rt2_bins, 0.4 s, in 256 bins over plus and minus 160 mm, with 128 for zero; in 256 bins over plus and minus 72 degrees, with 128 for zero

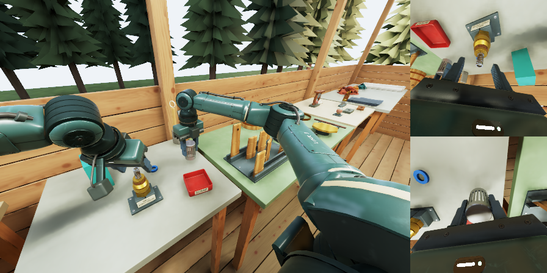R 529 -272 868, 0 1 -100, 13 -99 -1, 45. L 453 -62 936, 40 -27 -88, 57 82 0, 61. Base. Camera 104 -52 1204, 71 -50 -50, -57 -82 0

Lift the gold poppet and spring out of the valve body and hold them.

0 128 128 127 128 128 128 172 128 128 128 128 128 128 113 128 128 128
